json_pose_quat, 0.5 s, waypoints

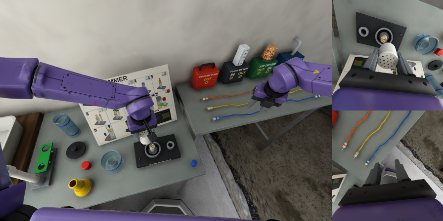R 524 -352 204, 20 -6 -98, -36 -93 -2, 40. L 394 102 155, 0 1 -100, -36 93 1, 50. Base. Head 3 53. Camera 124 4 690, 59 3 -80, 5 -100 0
{"right": {"position": [0.524, -0.352, 0.204], "rotation": [0.012, 0.977, -0.185, 0.105], "gripper": 0.040}, "left": {"position": [0.394, 0.102, 0.155], "rotation": [0.002, -0.185, 0.983, 0.007], "gripper": 0.050}, "base": [0.000, 0.000, 0.000], "head": [0.052, 0.933]}

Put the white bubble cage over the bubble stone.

{"left": {"position": [0.384, 0.079, 0.090], "rotation": [0.001, -0.171, 0.985, -0.002], "gripper": 0.047}}
